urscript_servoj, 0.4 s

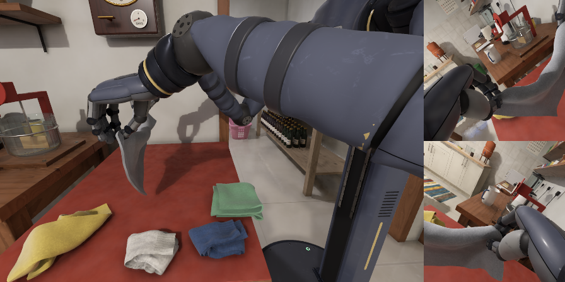R joints 36 6 -27 108 9 -76 26, 618 -28 1052, 36 24 -90, 90 16 40, 0, tips 17 42 123, 22 56 126, 4 54 124, -13 51 121, -27 52 109. L joints 48 58 -47 119 40 -54 47, 581 198 1052, 34 -21 -92, -91 20 -38, 0, tips 17 -43 122, 21 -59 126, 4 -57 125, -12 -52 121, -28 -53 109. Torso joints 734. Base. Camera 417 548 1161, -1 -94 -35, -100 2 -3
servoj([0.6205, 0.1072, -0.4743, 1.8874, 0.1637, -1.3287, 0.4604]) # right
rq_move(255) # right
set_thumb([0.017, 0.042, 0.123]) # right
set_index([0.022, 0.056, 0.126]) # right
set_middle([0.004, 0.054, 0.124]) # right
set_ring([-0.013, 0.051, 0.121]) # right
set_little([-0.027, 0.052, 0.109]) # right
servoj([0.8418, 1.0060, -0.8286, 2.0726, 0.7000, -0.9464, 0.8164]) # left
rq_move(255) # left
set_thumb([0.017, -0.043, 0.122]) # left
set_index([0.021, -0.059, 0.126]) # left
set_middle([0.004, -0.057, 0.125]) # left
set_ring([-0.012, -0.052, 0.121]) # left
set_little([-0.028, -0.053, 0.109]) # left
set_torso([0.734])
set_base([0.000, 0.000, 0.0000])

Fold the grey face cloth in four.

servoj([0.5976, 0.0574, -0.4317, 1.8883, 0.1338, -1.3393, 0.4031]) # right
set_thumb([0.017, 0.058, 0.116]) # right
set_index([0.020, 0.044, 0.121]) # right
set_middle([0.005, 0.051, 0.123]) # right
set_ring([-0.013, 0.050, 0.121]) # right
servoj([0.8437, 1.0073, -0.8272, 2.0731, 0.7036, -0.9471, 0.8152]) # left
set_thumb([0.017, -0.056, 0.116]) # left
set_index([0.020, -0.046, 0.121]) # left
set_middle([0.004, -0.051, 0.122]) # left
set_base([0.000, 0.000, -0.0001])
